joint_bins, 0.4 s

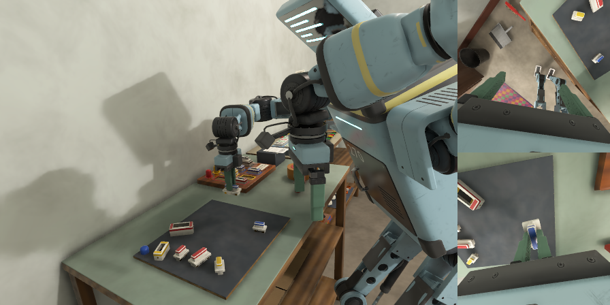R joints 112 36 -89 102 -92 89 -84, 497 -155 126, 0 1 -100, -50 -87 0, 14. L joints 7 133 32 133 126 -68 55, 345 259 267, 0 0 -100, 0 -100 0, 110. Torso joints 420. Base. Camera 488 774 539, 1 -95 -30, -100 2 -9

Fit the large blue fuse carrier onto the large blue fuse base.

128 179 127 142 129 125 95 0 127 128 128 128 128 128 128 255 128 128 128 128
